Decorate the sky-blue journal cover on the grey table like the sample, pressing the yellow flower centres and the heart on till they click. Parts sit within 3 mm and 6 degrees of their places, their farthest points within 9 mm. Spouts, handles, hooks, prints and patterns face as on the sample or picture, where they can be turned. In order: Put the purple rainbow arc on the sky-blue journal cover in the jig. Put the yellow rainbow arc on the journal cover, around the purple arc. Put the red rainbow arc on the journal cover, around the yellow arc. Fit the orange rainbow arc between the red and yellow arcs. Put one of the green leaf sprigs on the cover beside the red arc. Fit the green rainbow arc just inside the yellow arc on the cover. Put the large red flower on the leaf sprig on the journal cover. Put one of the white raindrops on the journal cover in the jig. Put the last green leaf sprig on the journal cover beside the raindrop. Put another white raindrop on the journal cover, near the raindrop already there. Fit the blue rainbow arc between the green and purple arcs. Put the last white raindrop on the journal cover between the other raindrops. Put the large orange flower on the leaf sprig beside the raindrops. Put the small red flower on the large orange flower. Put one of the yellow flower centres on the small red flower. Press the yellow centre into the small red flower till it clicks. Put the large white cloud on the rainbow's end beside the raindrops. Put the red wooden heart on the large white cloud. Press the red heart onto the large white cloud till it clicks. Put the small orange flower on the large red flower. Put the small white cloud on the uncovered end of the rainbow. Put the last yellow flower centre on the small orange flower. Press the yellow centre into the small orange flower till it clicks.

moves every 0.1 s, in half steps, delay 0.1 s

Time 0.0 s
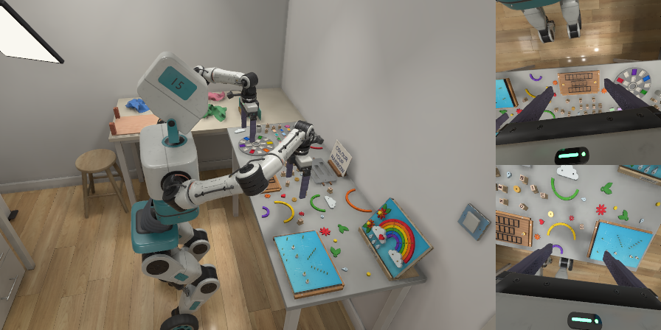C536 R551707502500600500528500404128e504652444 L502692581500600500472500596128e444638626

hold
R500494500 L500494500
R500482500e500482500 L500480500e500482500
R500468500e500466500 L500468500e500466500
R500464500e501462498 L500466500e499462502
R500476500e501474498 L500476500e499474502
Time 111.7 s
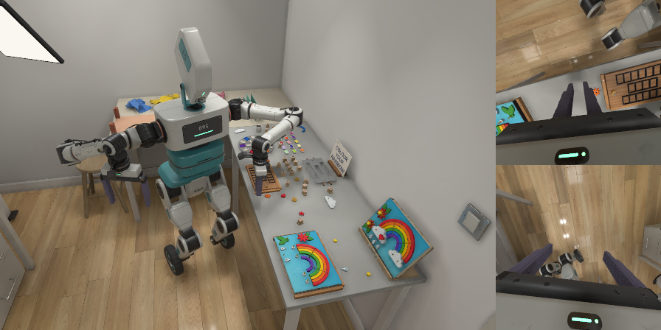C536 R390707475500600500400500510128e330672507 L517744537500600499490501599024e559676599

L546500600502488501500
L546500600502486501500e509500612
L546502600504486501500
L545500598502488501500
L545500598503488499500
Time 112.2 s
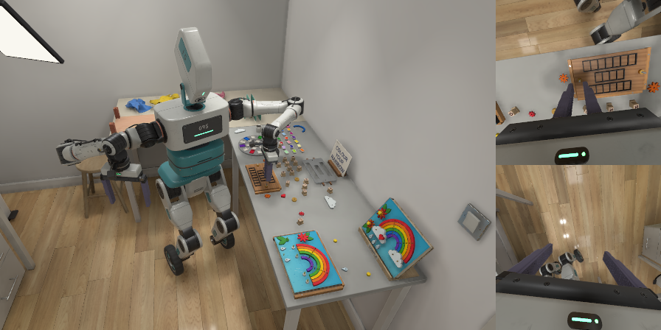C536 R390707475500600500400500510128e329672507 L529744564500600499478501597024e564677631

L547500598503488499500
L547500598502486501500
L544500600502486501500
L544500600503488499500
L545500598503488499500e426520598
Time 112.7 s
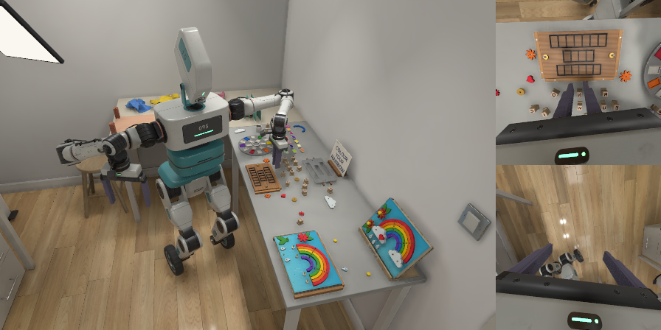C536 R390707475500600500400500510128e329672507 L541744591500600499466501594024e553681665

L545500598502488501500
L547500598502486501500
L546500600503486499500
L545500598501488498500e423516552
L545500598501488498500e429516541
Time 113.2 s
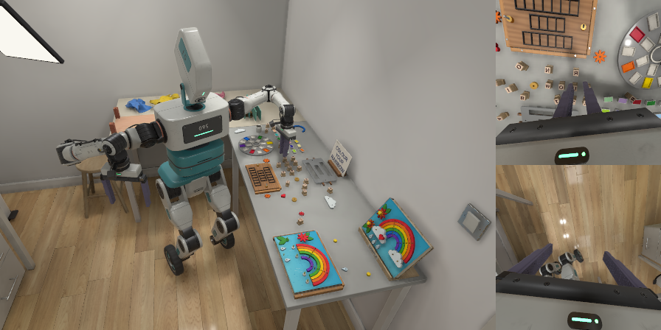C536 R390707475500600500400500510128e330672507 L554744618500600500455500589024e532685689

L547500598503486499500e437512533
L547502598502486501500
L545502598502488501500e456488520
L545500598503488499500e461478517
L546498596501486498500
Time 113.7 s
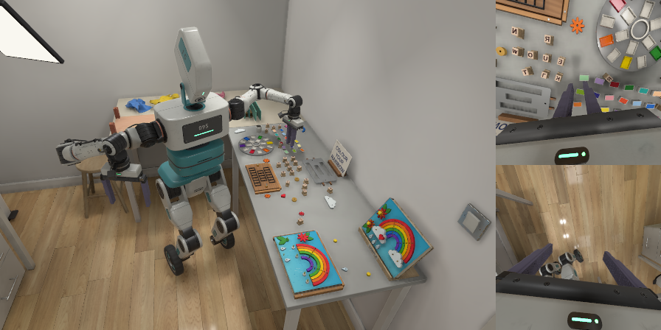C536 R390708475500600500400500510128e329672507 L566744645499600499445500583024e515687698

L545500598501486498500
L547500598503488499500
L547500598503488499500e500498500
L546500596503486499500e507500498
L546500596501486498500e514498496
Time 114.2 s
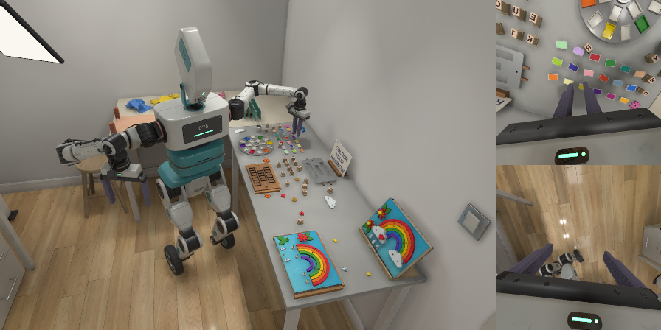C536 R390707475500600500400500510128e329672507 L579744672499600499435500576024e510684700

L548500596501488498500e523498493
L547500598503488499500e528494490
L546502596503488499500e538490487
L545504591503488499500e541496481
L538512574503490499500
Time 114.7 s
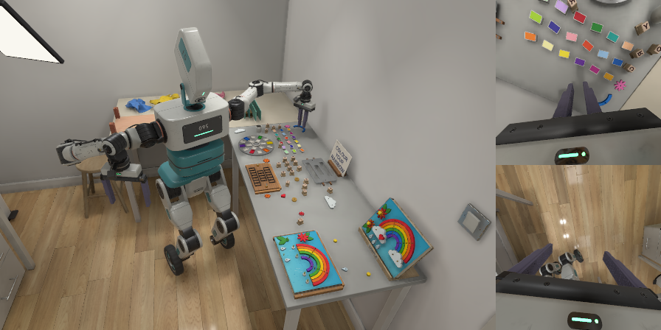C536 R390707475500600500400500510128e330672507 L591744699499600499426500567024e516683698

L529522555503492499500
L518530531
L509534511
L504530501
L503522499
